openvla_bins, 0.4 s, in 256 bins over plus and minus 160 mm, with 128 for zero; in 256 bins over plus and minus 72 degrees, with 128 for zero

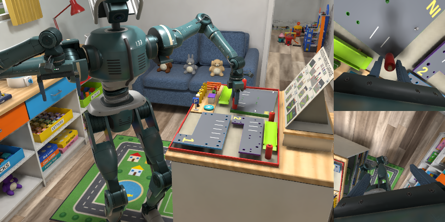R -382 -59 1129, 2 89 46, -95 17 -28, 110. L 368 -57 1668, 4 90 44, 11 44 -89, 36. Base. Camera 800, -3 -89 -46

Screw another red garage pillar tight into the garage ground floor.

128 128 128 128 128 128 255 128 128 128 125 55 92 84 128 128 128
